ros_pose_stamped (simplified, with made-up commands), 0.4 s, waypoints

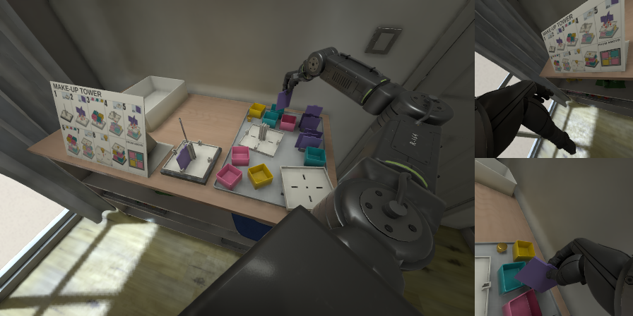R 514 -635 191, 16 -5 -99, 93 -33 16, 0, tips 12 35 104, 20 44 106, 6 46 105, -8 34 48, -18 34 44. L 503 263 248, 0 0 -100, -100 0 0, 81, tips 13 10 103, 18 -89 104, 3 -90 105, -11 -90 102, -24 -88 86. Base. Head -38 49. Camera 114 -49 527, 52 -40 -76, -61 -79 0
right_pose: {position: {x: 0.5139, y: -0.6348, z: 0.1909}, orientation: {x: 0.812, y: 0.577, z: 0.051, w: 0.065}}
right_gripper: {position: 0.0000}
right_thumb: {thumb_x: 0.0119, thumb_y: 0.0348, thumb_z: 0.1040}
right_index: {index_x: 0.0199, index_y: 0.0438, index_z: 0.1057}
right_middle: {middle_x: 0.0056, middle_y: 0.0455, middle_z: 0.1051}
right_ring: {ring_x: -0.0082, ring_y: 0.0342, ring_z: 0.0483}
right_little: {little_x: -0.0180, little_y: 0.0337, little_z: 0.0439}
left_pose: {position: {x: 0.5033, y: 0.2630, z: 0.2480}, orientation: {x: 0.707, y: -0.707, z: -0.001, w: 0.000}}
left_gripper: {position: 0.0806}
left_thumb: {thumb_x: 0.0127, thumb_y: 0.0103, thumb_z: 0.1033}
left_index: {index_x: 0.0178, index_y: -0.0890, index_z: 0.1043}
left_middle: {middle_x: 0.0033, middle_y: -0.0895, middle_z: 0.1053}
left_ring: {ring_x: -0.0106, ring_y: -0.0901, ring_z: 0.1021}
left_little: {little_x: -0.0237, little_y: -0.0879, little_z: 0.0857}
base: {forward: 0.0000, left: 0.0000, turn_left: 0.000}
head: {pan: -0.662, tilt: 0.854}

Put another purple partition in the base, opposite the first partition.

right_pose: {position: {x: 0.5418, y: -0.5195, z: 0.1967}, orientation: {x: 0.722, y: 0.687, z: 0.064, w: 0.051}}
right_thumb: {thumb_x: 0.0204, thumb_y: 0.0770, thumb_z: 0.0719}
right_index: {index_x: 0.0129, index_y: 0.0197, index_z: 0.0914}
right_middle: {middle_x: 0.0030, middle_y: 0.0234, middle_z: 0.0900}
right_ring: {ring_x: -0.0083, ring_y: 0.0343, ring_z: 0.0481}
right_little: {little_x: -0.0178, little_y: 0.0343, little_z: 0.0436}
left_pose: {position: {x: 0.5034, y: 0.2630, z: 0.2479}, orientation: {x: 0.707, y: -0.707, z: -0.001, w: 0.000}}
base: {forward: 0.0000, left: 0.0001, turn_left: 0.000}
head: {pan: -0.660, tilt: 0.853}
